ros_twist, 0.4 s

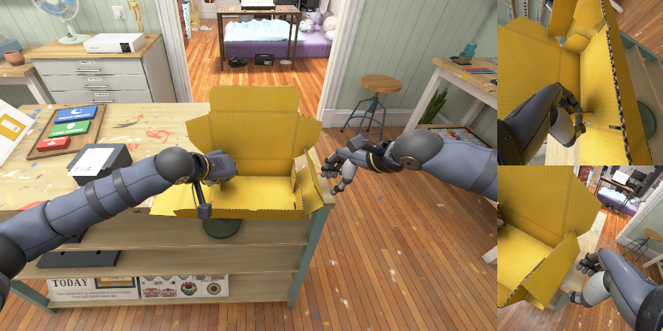R 549 -221 63, -2 31 -95, 100 7 0, 45, tips 15 17 125, 21 77 125, 4 77 125, -13 77 122, -27 79 109. L 591 68 27, 45 18 -87, -46 89 -6, 0, tips 15 -37 105, 19 -50 107, 7 -46 61, -10 -43 56, -22 -41 51. Base. Head -1 42. Camera 130 -2 497, 75 -1 -67, -2 -100 0

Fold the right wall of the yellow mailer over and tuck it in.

right_twist: {linear: {x: 0.007, y: 0.011, z: -0.032}, angular: {x: 0.00, y: 0.00, z: -0.02}}
right_gripper: {position: 0.045}
right_thumb: {thumb_x: 0.000, thumb_y: 0.000, thumb_z: 0.000}
right_index: {index_x: 0.000, index_y: 0.000, index_z: 0.000}
right_middle: {middle_x: 0.000, middle_y: 0.000, middle_z: 0.000}
right_ring: {ring_x: 0.000, ring_y: 0.000, ring_z: 0.000}
right_little: {little_x: 0.000, little_y: 0.000, little_z: 0.000}
left_twist: {linear: {x: 0.000, y: 0.000, z: 0.000}, angular: {x: 0.00, y: 0.00, z: 0.00}}
left_gripper: {position: 0.000}
left_thumb: {thumb_x: 0.000, thumb_y: 0.000, thumb_z: 0.000}
left_index: {index_x: 0.000, index_y: 0.000, index_z: 0.000}
left_middle: {middle_x: 0.000, middle_y: 0.000, middle_z: 0.000}
left_ring: {ring_x: 0.000, ring_y: 0.000, ring_z: 0.000}
left_little: {little_x: 0.000, little_y: 0.000, little_z: 0.000}
cmd_vel: {linear: {x: 0.000, y: 0.000}, angular: {z: 0.000}}
head: {pan: 0.00, tilt: 0.00}
